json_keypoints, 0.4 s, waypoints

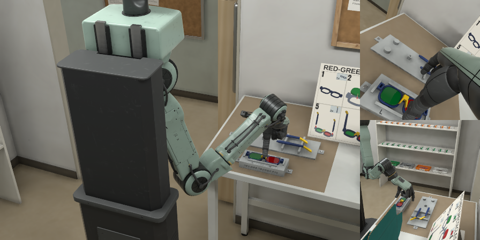R 516 -244 84, 1 5 -100, 100 -4 0, 69, tips 20 -6 149, 20 113 150, 8 52 90, -13 48 80. Base. Camera -936 -525 1078, 78 35 -52, 38 -92 -4
{"arm": {"points": [515.2, -250.2, 203.6, 471.2, -242.5, 83.6, 560.5, -245.9, 83.9], "thumb": [19.9, -6.1, 148.6], "index": [19.7, 112.7, 150.2], "middle": [8.1, 52.1, 89.7], "ring": [-13.2, 48.3, 80.0]}, "base": [0.0, 0.0, 0.000]}

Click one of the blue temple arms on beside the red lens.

{"arm": {"points": [547.4, -272.0, 199.9, 513.2, -253.6, 81.0, 583.8, -256.2, 81.2], "thumb": [20.0, 6.4, 149.3], "index": [19.8, 96.1, 150.1], "middle": [8.1, 52.7, 89.6], "ring": [-13.3, 48.6, 79.4]}}
